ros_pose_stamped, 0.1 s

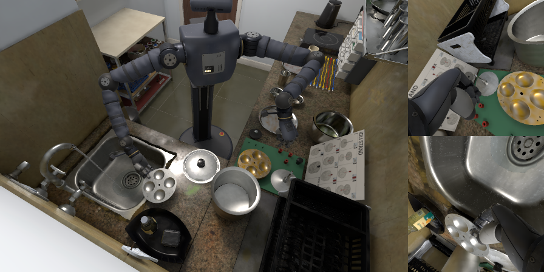R 510 -451 44, 84 55 3, 11 -11 -99, 0, tips 18 43 123, 21 55 126, 4 51 124, -11 47 121, -28 50 109. L 585 206 205, 0 0 -100, -100 -9 0, 0, tips 21 -44 80, 18 -48 125, 6 -44 75, -10 -40 66, -22 -39 60. Base. Camera 1012 -303 1028, -56 16 -81, 26 96 1
right_pose: {position: {x: 0.5102, y: -0.4515, z: 0.0442}, orientation: {x: -0.637, y: 0.283, z: -0.389, w: 0.602}}
right_gripper: {position: 0.0000}
right_thumb: {thumb_x: 0.0175, thumb_y: 0.0431, thumb_z: 0.1233}
right_index: {index_x: 0.0205, index_y: 0.0552, index_z: 0.1260}
right_middle: {middle_x: 0.0039, middle_y: 0.0511, middle_z: 0.1236}
right_ring: {ring_x: -0.0111, ring_y: 0.0466, ring_z: 0.1210}
right_little: {little_x: -0.0277, little_y: 0.0496, little_z: 0.1094}
left_pose: {position: {x: 0.5852, y: 0.2061, z: 0.2048}, orientation: {x: 0.740, y: -0.673, z: 0.000, w: 0.001}}
left_gripper: {position: 0.0000}
left_thumb: {thumb_x: 0.0214, thumb_y: -0.0439, thumb_z: 0.0803}
left_index: {index_x: 0.0175, index_y: -0.0477, index_z: 0.1245}
left_middle: {middle_x: 0.0060, middle_y: -0.0435, middle_z: 0.0745}
left_ring: {ring_x: -0.0101, ring_y: -0.0400, ring_z: 0.0663}
left_little: {little_x: -0.0225, little_y: -0.0389, little_z: 0.0598}
base: {forward: 0.0000, left: 0.0000, turn_left: 0.000}

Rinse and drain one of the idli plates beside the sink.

right_pose: {position: {x: 0.5102, y: -0.4514, z: 0.0445}, orientation: {x: -0.636, y: 0.282, z: -0.390, w: 0.603}}
right_thumb: {thumb_x: 0.0199, thumb_y: 0.0830, thumb_z: 0.0964}
right_index: {index_x: 0.0186, index_y: 0.0288, index_z: 0.1128}
right_middle: {middle_x: 0.0046, middle_y: 0.0439, middle_z: 0.1196}
right_ring: {ring_x: -0.0107, ring_y: 0.0435, ring_z: 0.1196}
right_little: {little_x: -0.0276, little_y: 0.0495, little_z: 0.1094}
left_pose: {position: {x: 0.5851, y: 0.2063, z: 0.2048}, orientation: {x: 0.740, y: -0.673, z: 0.000, w: 0.001}}
left_thumb: {thumb_x: 0.0213, thumb_y: -0.0440, thumb_z: 0.0804}
left_index: {index_x: 0.0172, index_y: -0.0485, index_z: 0.1244}
left_middle: {middle_x: 0.0058, middle_y: -0.0440, middle_z: 0.0740}
left_ring: {ring_x: -0.0101, ring_y: -0.0400, ring_z: 0.0662}
left_little: {little_x: -0.0221, little_y: -0.0389, little_z: 0.0602}
base: {forward: -0.0001, left: 0.0000, turn_left: 0.000}
